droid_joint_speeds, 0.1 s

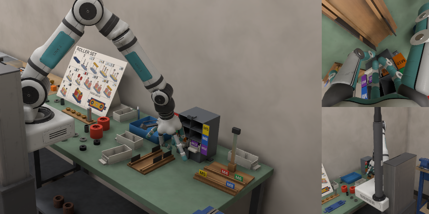R joints 41 29 116 26 24 -57, 492 -311 67, 29 -2 -96, 95 -12 29, 15, tips 0 -14 146, 112 -36 129, 9 13 147, -9 13 147, -113 -37 129. Torso joints 710. Base. Camera -656 -1261 852, 69 61 -38, 68 -73 4

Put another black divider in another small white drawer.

[-0.19, -0.13, 0.13, -0.66, -0.03, 1.85, 0.91, 0.000, 0.000, 0.000, 0.000, 0.000, 0.000, 0.000, 0.000, 0.000, 0.000, 0.000, 0.000, 0.000, 0.000, 0.000, 0.000, 0.000, 0.000, 0.00]
